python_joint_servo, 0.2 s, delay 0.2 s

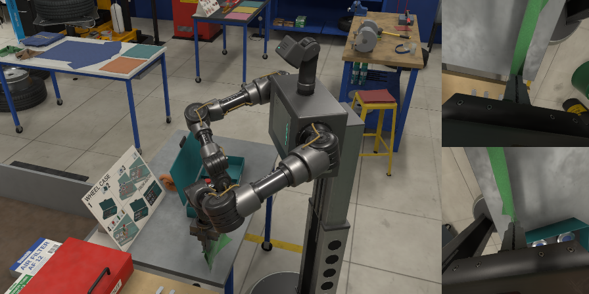R joints 79 -6 -114 98 -69 -14 -48, 372 18 959, 0 0 -100, 88 -47 0, 2. L joints 77 25 -107 101 -70 -16 47, 455 177 959, -1 0 -100, -88 47 0, 2. Torso joints 933. Base. Camera 557 1325 2168, -12 -83 -54, -99 15 -2
right.servo_j([1.373, -0.113, -1.992, 1.703, -1.201, -0.246, -0.837])
right.gripper.move(0.002)
left.servo_j([1.338, 0.433, -1.869, 1.764, -1.218, -0.275, 0.826])
left.gripper.move(0.002)
torso.move(0.933)
base.move(0.000, 0.000, 0.000)

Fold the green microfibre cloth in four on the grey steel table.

right.servo_j([1.330, -0.094, -2.030, 1.612, -1.145, -0.257, -0.942])
right.gripper.move(0.001)
left.servo_j([1.294, 0.391, -1.880, 1.643, -1.169, -0.285, 0.747])
left.gripper.move(0.001)
